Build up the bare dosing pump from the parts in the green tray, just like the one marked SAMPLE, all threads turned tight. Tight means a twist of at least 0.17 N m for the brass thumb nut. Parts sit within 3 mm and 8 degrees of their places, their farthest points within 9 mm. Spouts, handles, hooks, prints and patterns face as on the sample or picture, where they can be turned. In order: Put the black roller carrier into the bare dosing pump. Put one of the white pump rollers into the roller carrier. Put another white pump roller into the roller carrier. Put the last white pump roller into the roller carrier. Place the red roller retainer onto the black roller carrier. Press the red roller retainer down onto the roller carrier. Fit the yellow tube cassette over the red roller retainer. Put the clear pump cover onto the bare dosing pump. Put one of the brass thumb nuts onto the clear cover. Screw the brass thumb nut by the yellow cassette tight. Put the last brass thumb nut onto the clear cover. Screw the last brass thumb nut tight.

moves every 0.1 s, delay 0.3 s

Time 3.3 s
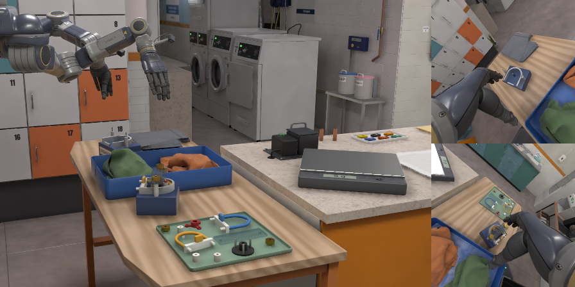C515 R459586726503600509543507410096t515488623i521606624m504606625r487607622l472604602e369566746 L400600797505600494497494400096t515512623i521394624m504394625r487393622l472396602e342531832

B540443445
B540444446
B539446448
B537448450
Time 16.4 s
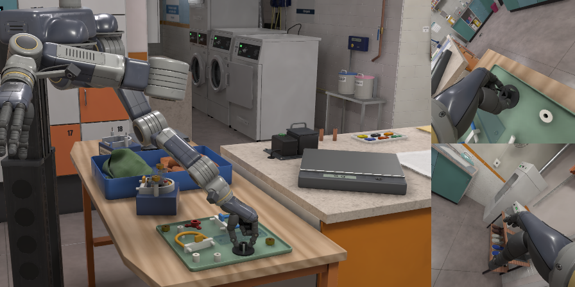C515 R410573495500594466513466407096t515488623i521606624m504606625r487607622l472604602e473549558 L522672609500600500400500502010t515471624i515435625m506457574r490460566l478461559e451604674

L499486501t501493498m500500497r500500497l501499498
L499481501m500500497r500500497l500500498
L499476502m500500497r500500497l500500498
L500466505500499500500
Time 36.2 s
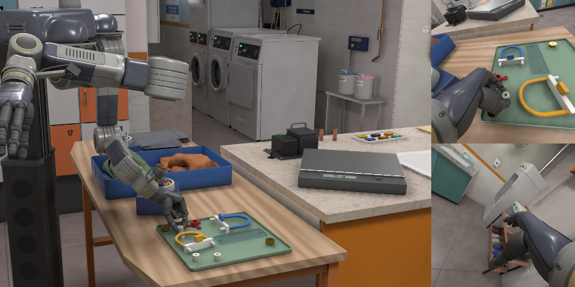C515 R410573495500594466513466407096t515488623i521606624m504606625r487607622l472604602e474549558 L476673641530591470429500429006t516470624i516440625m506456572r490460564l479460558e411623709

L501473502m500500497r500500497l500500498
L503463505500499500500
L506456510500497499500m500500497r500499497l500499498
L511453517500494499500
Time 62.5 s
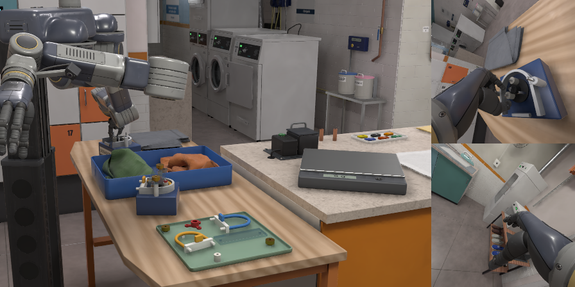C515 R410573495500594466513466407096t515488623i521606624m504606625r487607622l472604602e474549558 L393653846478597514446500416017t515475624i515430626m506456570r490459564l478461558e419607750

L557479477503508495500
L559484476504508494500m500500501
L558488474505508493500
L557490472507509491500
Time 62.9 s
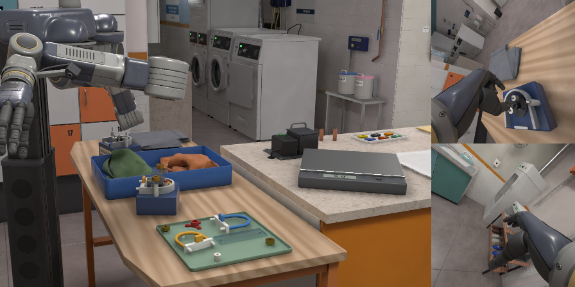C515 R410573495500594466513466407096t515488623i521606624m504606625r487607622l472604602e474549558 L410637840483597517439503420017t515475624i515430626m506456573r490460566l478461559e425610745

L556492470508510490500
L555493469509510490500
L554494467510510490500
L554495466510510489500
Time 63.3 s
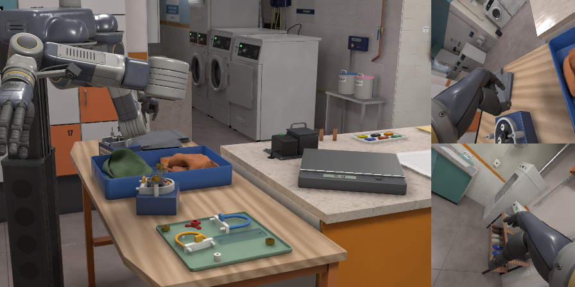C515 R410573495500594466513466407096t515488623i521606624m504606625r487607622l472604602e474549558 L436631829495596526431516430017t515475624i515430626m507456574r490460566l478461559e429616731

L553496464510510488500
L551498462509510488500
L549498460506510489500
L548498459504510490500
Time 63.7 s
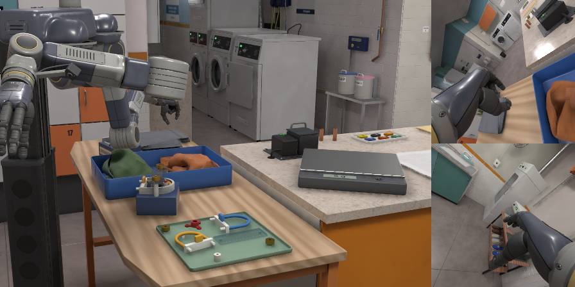C515 R410573495500594466513466407096t515488623i521606624m504606625r487607622l472604602e474549558 L462628815514591539425536444017t515475624i515430626m507456574r490460566l478461559e423622713

L547499458502510492500
L546499456499509495500
L543499453497509496500
L540499451496510496500
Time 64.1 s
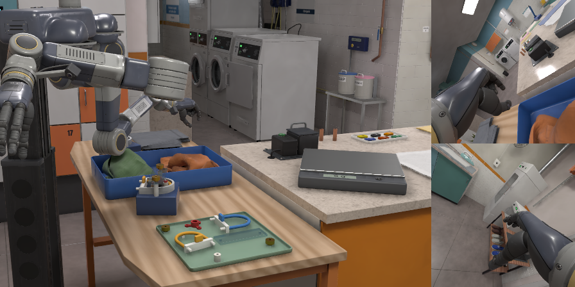C515 R410573495500594466513466407096t515488623i521606624m504606625r487607622l472604602e474549558 L485627797535582545425553460017t515475624i515430626m507456574r490460566l478461559e412623702

L537499449496510497500
L535499447496510497500
L532500445496510497500
L529500443495509497500
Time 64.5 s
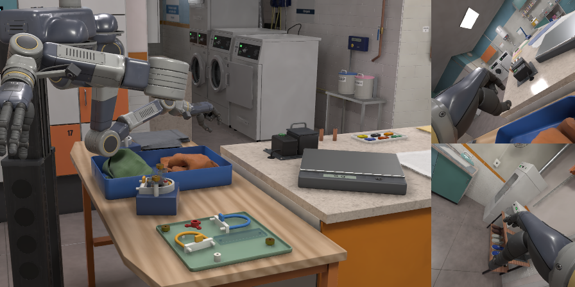C515 R410573495500594466513466407096t515488623i521606624m504606625r487607622l472604602e474549558 L502627779545581538424557468017t515475624i515430626m507456574r490460566l478461559e408622700

L525499442495509498500
L521500441495510498500
L517500439495510498500
L514501438495509499500
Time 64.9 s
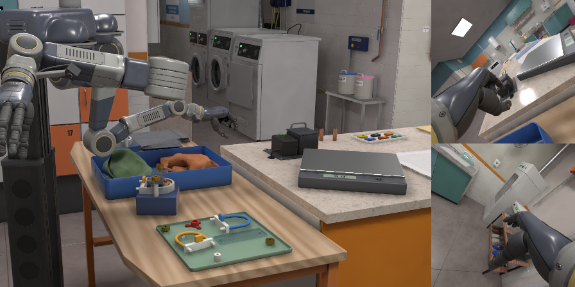C515 R410573495500594466513466407096t515488623i521606624m504606625r487607622l472604602e474549558 L519626751554581524422558476017t515475624i515430626m507456574r490460566l478461559e405622701

L511500437495509499500
L508501437494510500500
L504501437494510501500
L502501437493511503500
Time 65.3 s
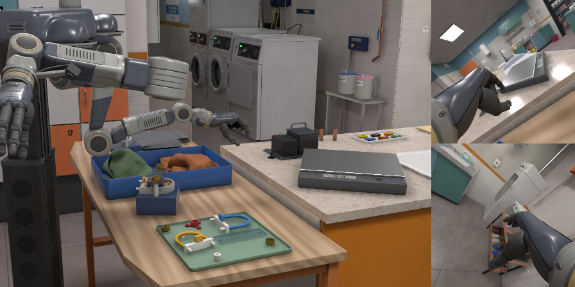C515 R410573495500594466513466407096t515488623i521606624m504606625r487607622l472604602e473549558 L527626727558581512421559483017t515475624i515430626m507456574r490460566l478461559e403622703

L499501437492511507500
L497502437491511510500
L495503437490512512500
L493505438490513514500
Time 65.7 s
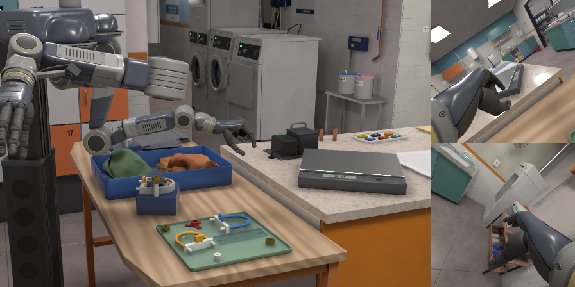C515 R410573495500594466513466407096t515488623i521606624m504606625r487607622l472604602e474549558 L530627695556582494418556491017t515475624i515430626m507456574r490460566l478461559e405622705

L490506438490513516500
L488507439490513516500
L487508440491512516500
L485510440491512515500
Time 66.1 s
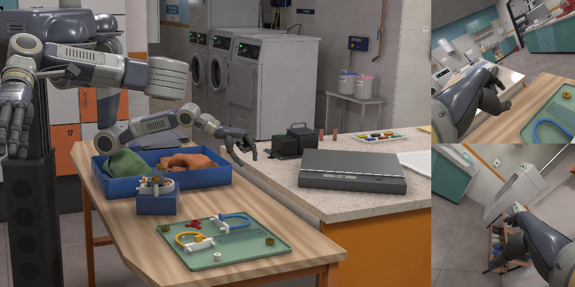C515 R410573495500594466513466407096t515488623i521606624m504606625r487607622l472604602e473549558 L527629666538589474408539499017t515475624i515430626m507456574r490460566l478461559e415623706

L483513440492512513500
L482516442492511512500
L481519444493509510500
L481522447494508508500
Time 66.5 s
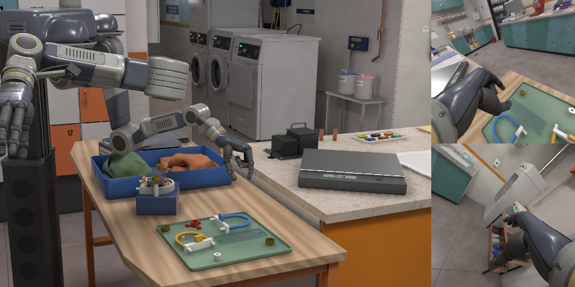C515 R410573495500594466513466407096t515488623i521606624m504606625r487607622l472604602e473549558 L521633638510590457402517513017t515475624i515430626m507456574r490460566l478461559e429621704

L482525453495507506500
L484527460496506504500
L486529469497504502500
L489530477498502501500
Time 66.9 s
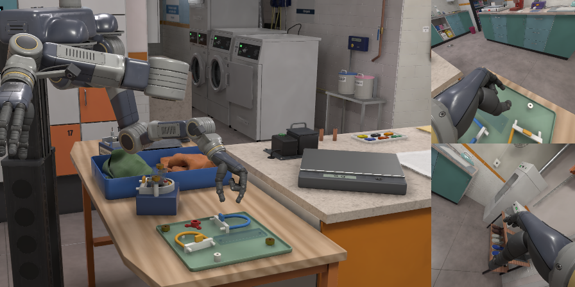C515 R410573495500594466513466407096t515488623i521606624m504606625r487607622l472604602e473549558 L513640616491586450403504525017t515475624i515430626m507456574r490460566l478461559e437618699

L492530485498501500500
L495527492499501499500
L497522497e505498499
L499517499
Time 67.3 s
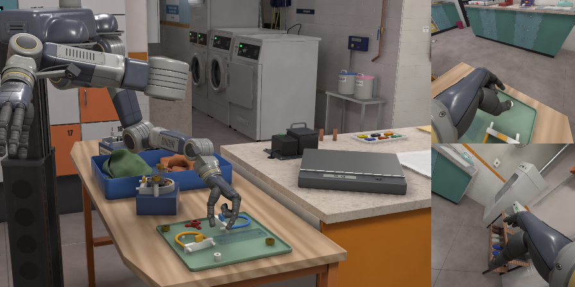C515 R410573495500594466513466407096t515488623i521606624m504606625r487607622l472604602e473549558 L506653599481583447406499533017t515475624i515430626m507456574r490460566l478461559e440617695

L500512501499500500500
L499507501
L499502501
hold
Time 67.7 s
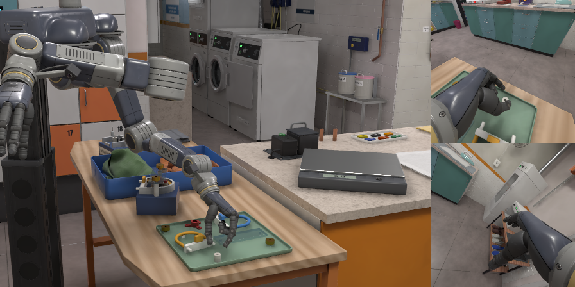C515 R410573495500594466513466407096t515488623i521606624m504606625r487607622l472604602e473549558 L504665595481582447406500534017t515475624i515430626m507456574r490460566l478461559e441616694

hold
hold
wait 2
L499499502
hold
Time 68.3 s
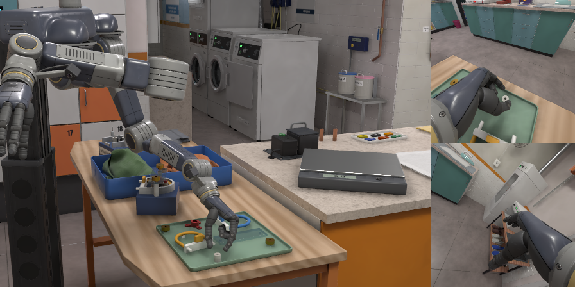C515 R410573495500594466513466407096t515488623i521606624m504606625r487607622l472604602e473549558 L504667595480582446406500534017t515475624i515430626m507456574r490460566l478461559e442616694

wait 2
L499503501
L498507501
L498509501
L499510501
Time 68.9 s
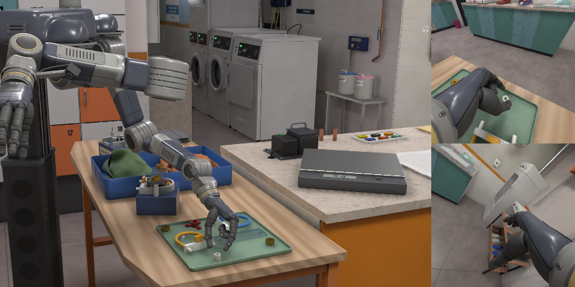C515 R410573495500594466513466407096t515488623i521606624m504606625r487607622l472604602e473549558 L504667595480582446406500534017t515475624i515430626m507456574r490460566l478461559e441616694

L499510501
L499507501
L499504501
hold
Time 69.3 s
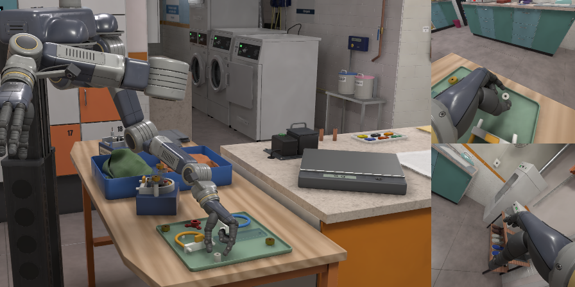C515 R410573495500594466513466407096t515488623i521606624m504606625r487607622l472604602e473549558 L504671595480582446406500534017t515475624i515430626m507456574r490460566l478461559e442616693

hold
hold
Lt500496500i501508499
hold
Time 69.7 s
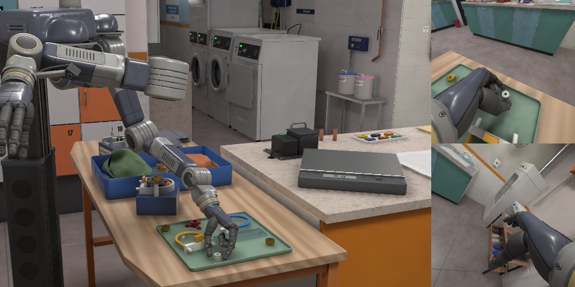C515 R410573495500594466513466407096t515488623i521606624m504606625r487607622l472604602e473549558 L504673595480582446406500535017t515475624i515430626m507456574r490460566l478461559e442616693

Lt500496500
Lt499496500i500504500
Lt500496500i500504500
Lt500496500i500504500
Lt500498499i500502499
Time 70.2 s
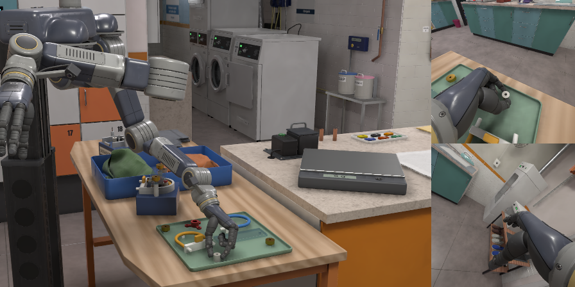C515 R410573495500594466513466407096t515488623i521606624m504606625r487607622l472604602e473549558 L504673595480582446406500534010t515472624i516438625m507456574r490460566l478461559e442616693

Lt501494498i501506498m500500498r500500499l501500499
Lt501492497i502508497m500500497r500500497l501500497
Li501507498m500500497
L499494501i501508498m500500497r500500497l501500497
L499486501m500500497r500500497l500500498
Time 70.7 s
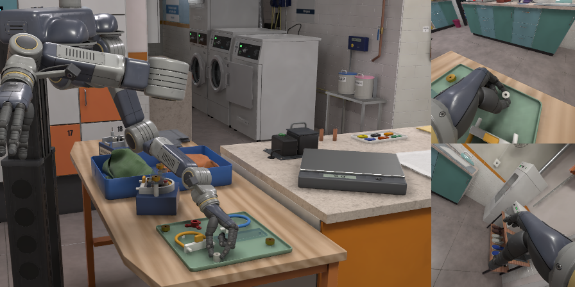C515 R410573495500594466513466407096t515488623i521606624m504606625r487607622l472604602e473549558 L504673595480582446406500534006t515469624i516440625m507456574r490460565l479461559e442616693

L500473503t500493499m500500497l500500498
L501459505500499500500m500500497r500500497l500500498
L505451514500495500500
L511448528501491499500t501492498i501507498m500500497r499499497l500499498
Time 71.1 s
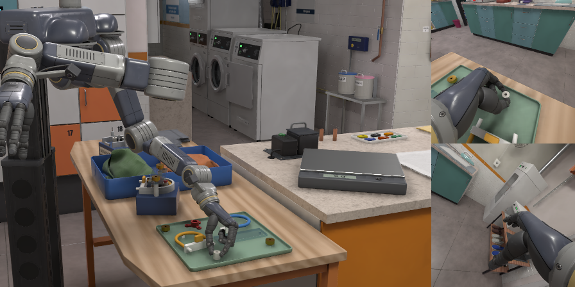C515 R410573495500594466513466407096t515488623i521606624m504606625r487607622l472604602e473549558 L504671595480582446406500534006t515469624i516440625m507456569r491460561l479461556e441616693

L515452541501487498500
L518460551501483497500m500500497l500499498
L519469556502480495500
L519475559503479493500m500499498r500499499l500499499
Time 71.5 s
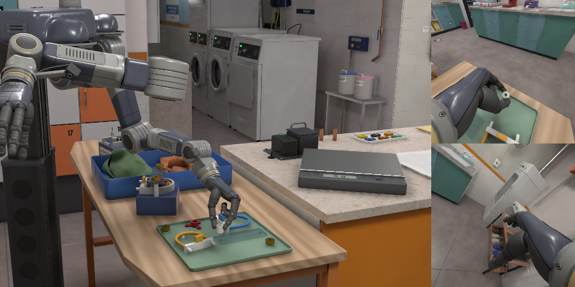C515 R410573495500594466513466407096t515488623i521606624m504606625r487607622l472604602e473549558 L507651601485582445404501527006t515469624i516441625m507456566r490460558l479460553e438618697

L518480561503477492500
L518484562504476492500
L516487562505475491500r500498499
L514490563506474491500
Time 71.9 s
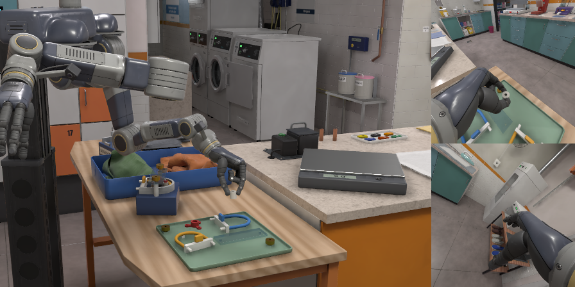C515 R410573495500594466513466407096t515488623i521606624m504606625r487607622l472604602e473549558 L516636625507584446400508499006t515469624i516440625m507456563r490459557l478459551e429621702

L512492564506473492500
L511493564506473493500
L509494564505474494500
L507496565504474495500
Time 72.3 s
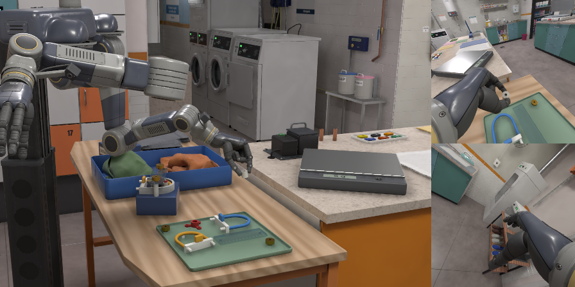C515 R410573495500594466513466407096t515488623i521606624m504606625r487607622l472604602e473549558 L524631649532584457407520468006t515469624i516440625m507455563r490458556l478459551e421622704

L504497566502474496500
L502498566500474498500
L499498566497475499500
L495498566495475499500
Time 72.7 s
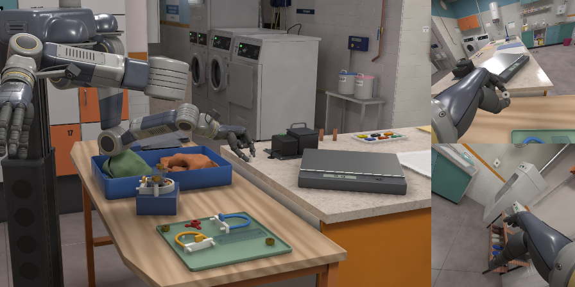C515 R410573495500594466513466407096t515488623i521606624m504606625r487607622l472604602e473549558 L530627681555582484432532434006t515469624i516440625m507455563r490457556l478459551e418623705

L491498566495476499500
L488499565495476500500
L484499565494475499500
L480500564494475499500
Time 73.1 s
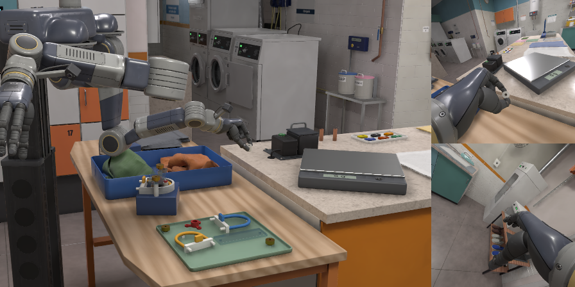C515 R410573495500594466513466407096t515488623i521606624m504606625r487607622l472604602e473549558 L530627711559581503463530412006t515469624i516440625m507455563r490457556l478459551e419623704

L476500562495475498500
L472500560495475498500
L468500559495475498500
L465499557495475497500
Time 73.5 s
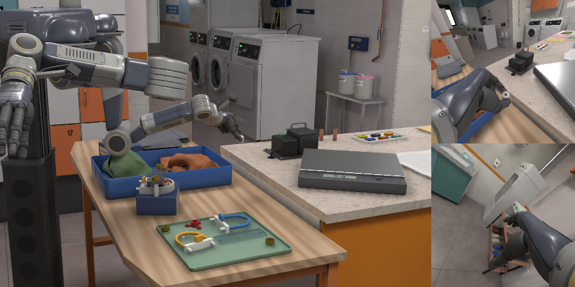C515 R410573495500594466513466407096t515488623i521606624m504606625r487607622l472604602e473549558 L524626739556581517498522403006t515469624i516440625m507455563r490457556l478459551e422622704

L461500554495475497500
L458500552495475496500
L455501549496475496500
L453501547496475497500
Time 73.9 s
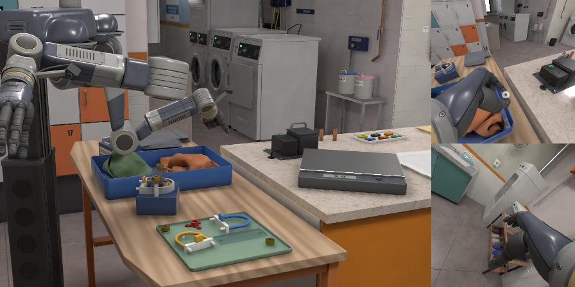C515 R410573495500594466513466407096t515488623i521606624m504606625r487607622l472604602e473549558 L511626766550581531535514407006t515469624i516440625m507455563r490457556l478459551e425622705

L450501544496476497500
L448502542497476496500
L447503540498475496500e508497513
L446503537498475497500
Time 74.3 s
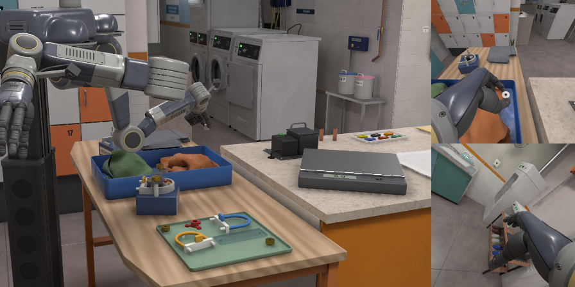C515 R410573495500594466513466407096t515488623i521606624m504606625r487607622l472604602e473549558 L492627788540581542567505426006t515469624i516440625m507455563r490457556l478459551e429621708

L444503535498476498500
L443504533499476499500
L442504531500476500500
L441505530500476501500
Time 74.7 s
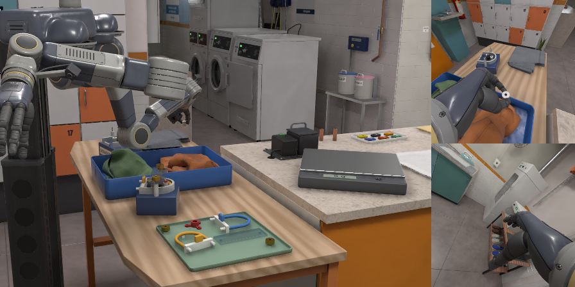C515 R410573495500594466513466407096t515488623i521606624m504606625r487607622l472604602e473549558 L468628806527581551590498456006t515469624i516440625m507455563r490457556l478459551e433619713

L441506528500476501500
L442507526500477501500
L444508523500479502500
L448510520500481502500
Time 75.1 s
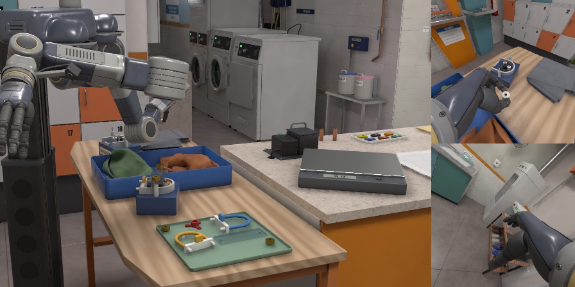C515 R410573495500594466513466407096t515488623i521606624m504606625r487607622l472604602e473549558 L442630820508582557599497490006t515469624i516440625m507455563r490457556l478459551e438616721

L453511517500483501500
L459512515500486501500
L465513512500488501500
L472515509500491500500
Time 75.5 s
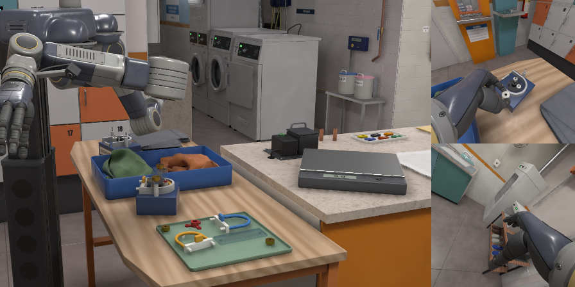C515 R410573495500594466513466407096t515488623i521606624m504606625r487607622l472604602e473549558 L418634831488582556597499523006t515469624i516440625m507455563r490457556l478459551e441611733

L480516506500494500500
L488516502500496500500
L495514500
L498509500
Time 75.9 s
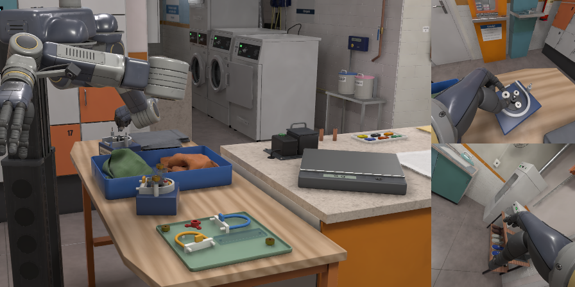C515 R410573495500594466513466407096t515488623i521606624m504606625r487607622l472604602e474549558 L402640836477582552592500540006t515469624i516440625m507455563r490457556l478459551e438607743

L499505500
hold
hold
hold
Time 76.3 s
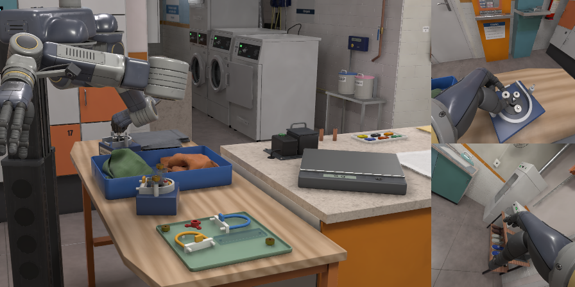C515 R410573495500594466513466407096t515488623i521606624m504606625r487607622l472604602e474549558 L399646837475582551590500544006t515469624i516440625m507455563r490457556l478459551e437606745

hold
hold
L499500498
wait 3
L499503499
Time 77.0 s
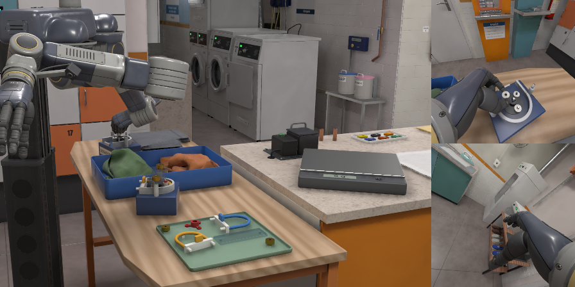C515 R410573495500594466513466407096t515488623i521606624m504606625r487607622l472604602e474549558 L399647837475582551590500543006t515469624i516440625m507455563r490457556l478459551e437607745

L499508499
L499511499
L499511499
L499511499
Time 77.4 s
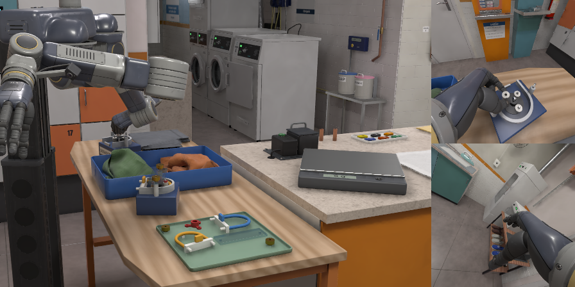C515 R410573495500594466513466407096t515488623i521606624m504606625r487607622l472604602e474549558 L399648836475582551590500543006t515469624i516440625m507455563r490457556l478459551e437607744

L499511500
L499510500
L500509500
hold
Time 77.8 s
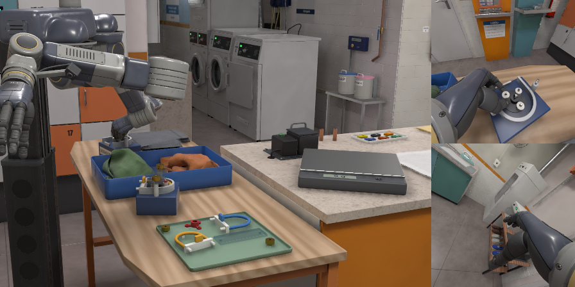C515 R410573495500594466513466407096t515488623i521606624m504606625r487607622l472604602e474549558 L399653836475582551590500543006t515469624i516440625m507455563r490457556l478459551e436607744

L499501500
hold
hold
Lt501496499i501504499
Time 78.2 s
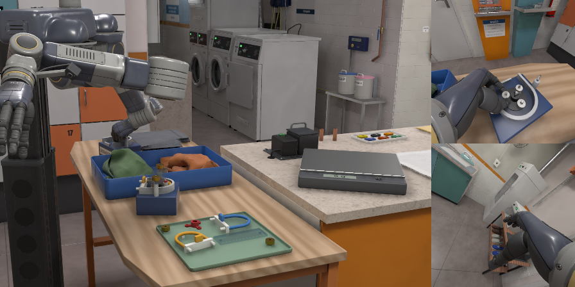C515 R410573495500594466513466407096t515488623i521606624m504606625r487607622l472604602e474549558 L399656836475582551590500543006t515469624i516440625m507455563r490457556l478459551e435607745

L499499499500501500500t501500500i500501500
L499499499500502500500t500502500i500499500
Lt500503500i500497500
L499500500t500504500i500496500
Lt499505500i499493500m500500502r500501502l500501501
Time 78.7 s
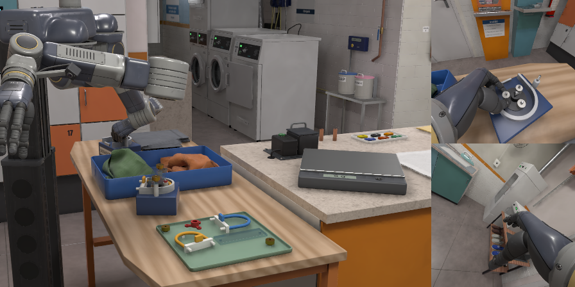C515 R410573495500594466513466407096t515488623i521606624m504606625r487607622l472604602e474549558 L399656836476582552590500543008t516470624i516440626m507455563r490457556l478459551e435607744

Lt500502500m500499504r500503503l500501504
Lt500501500m500501506r500502506l500501503
L499498500t500502500i500497500r500501504l501501505
L499491499t500503500i500496500m500503505l501501504
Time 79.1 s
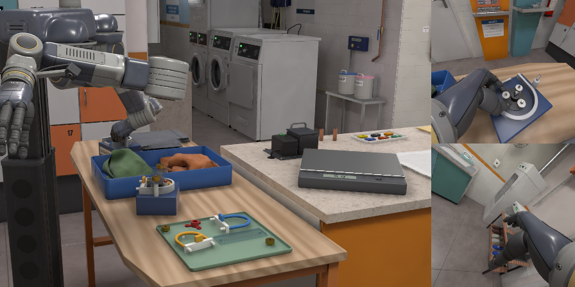C515 R410573495500594466513466407096t515488623i521606624m504606625r487607622l472604602e474549558 L399656836476582552591500542014t515474624i516435626m507455563r490457556l478459551e435608744

L502481499500501500500t500503500m499502504r500500502l501501504
L513469497500504500500m499501504r500500502l500500502
L526460495499508499500r500500502l500500502
L542462491498512498500m500499502r500500502
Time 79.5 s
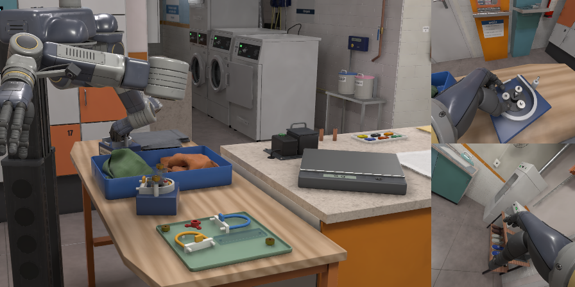C515 R410573495500594466513466407096t515488623i521606624m504606625r487607622l472604602e474549558 L399653836476582552591500542019t515477624i515429626m507457570r490460562l479461557e435608744

L554469488498516498500r500500502
L559477485498519498500r500500502
L560483484498520497500
L560487482499520496500
